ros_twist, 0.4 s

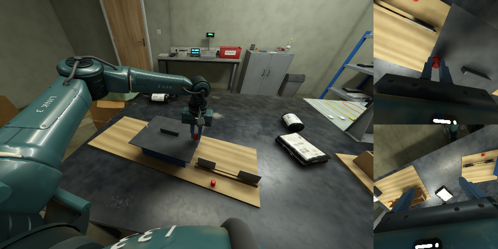R 327 -384 479, 0 0 -100, 0 100 0, 110. L 493 118 139, 0 0 -100, -13 99 0, 17. Base. Head 19 38. Camera 111 28 502, 75 26 -61, 32 -95 0

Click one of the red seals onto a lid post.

right_twist: {linear: {x: 0.000, y: 0.000, z: 0.000}, angular: {x: 0.00, y: 0.00, z: 0.00}}
right_gripper: {position: 0.110}
left_twist: {linear: {x: -0.001, y: 0.001, z: -0.051}, angular: {x: 0.00, y: 0.00, z: 0.00}}
left_gripper: {position: 0.000}
cmd_vel: {linear: {x: 0.000, y: 0.000}, angular: {z: 0.000}}
head: {pan: 0.00, tilt: 0.00}
